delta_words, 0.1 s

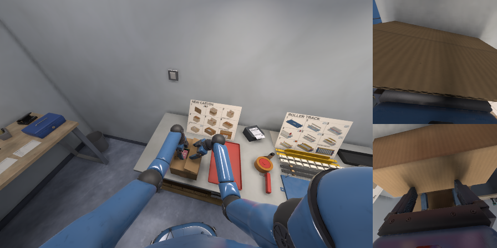R 49 743 461, -59 78 18, -28 0 -96, 94. L -18 774 474, 17 98 -5, 29 0 96, 94. Base. Camera 881, 0 72 70, 100 0 0

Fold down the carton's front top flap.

R right 2 down 22 near 1 tipaway 1 cw 1 tipleft 3 open 1 L down 2 tipaway 0 close 1 B500500500
